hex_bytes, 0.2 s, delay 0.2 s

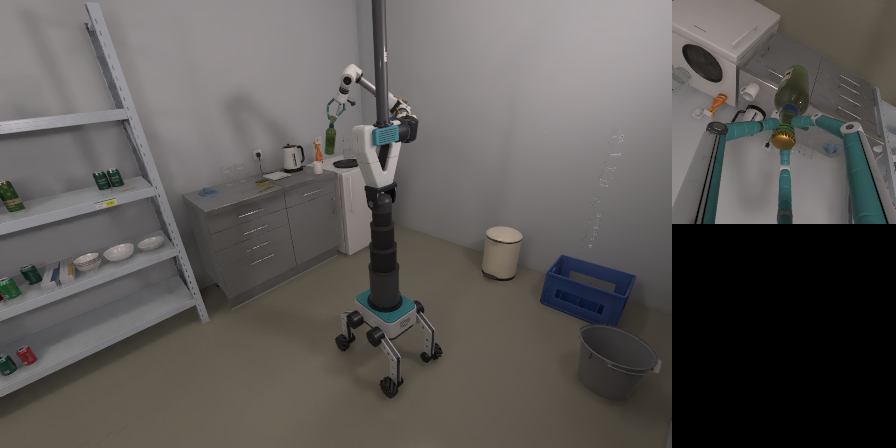R -38 181 1970, -38 77 51, -80 0 -59, 22, tips 0 -14 199, 16 10 198, -16 11 200. Base. Camera 1518, -4 41 91, 100 10 0

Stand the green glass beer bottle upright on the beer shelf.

8007FC801800800800E53800800800800800800800800800821893801
